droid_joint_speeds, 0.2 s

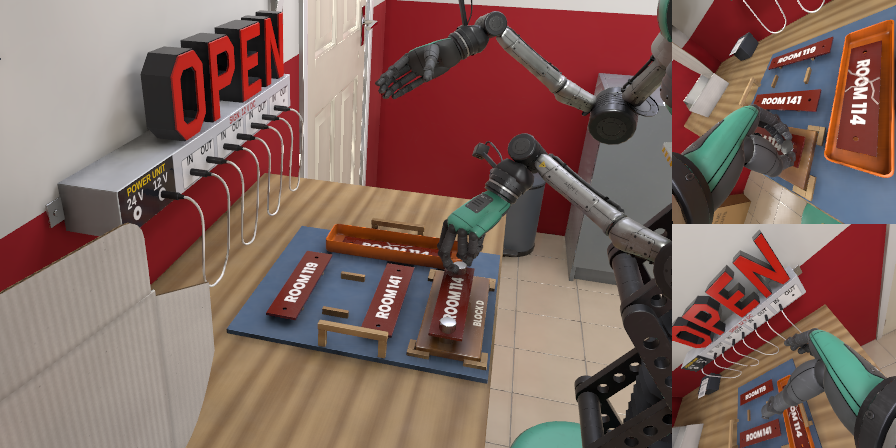R joints 19 23 1 110 48 -69 71, 557 -178 317, 29 87 -39, 86 -42 -31, 96, tips 15 -12 123, 21 106 124, 4 106 125, -13 107 122, -28 104 102. L joints 7 7 -41 106 -29 -99 76, 394 75 64, 0 1 -100, -75 -66 0, 18, tips 16 -30 124, 23 -63 125, 6 -64 125, -10 -40 62, -21 -39 57. Torso joints 365. Base. Camera 360 1084 633, 23 -86 -45, -96 -26 2

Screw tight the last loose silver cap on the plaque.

[0.00, 0.00, 0.00, -0.01, 0.01, 0.00, -0.01, 0.00, 0.000, 0.000, 0.000, 0.000, 0.000, 0.000, 0.000, 0.000, 0.000, 0.000, 0.000, 0.000, 0.000, 0.000, 0.000, -0.06, 0.73, -0.07, 0.48, 0.82, 0.89, -1.08, 0.97, -0.003, -0.009, -0.001, 0.000, 0.000, 0.000, 0.000, 0.006, 0.001, 0.000, 0.000, -0.008, -0.002, 0.000, -0.008, 0.000, 0.000, 0.000, 0.00]
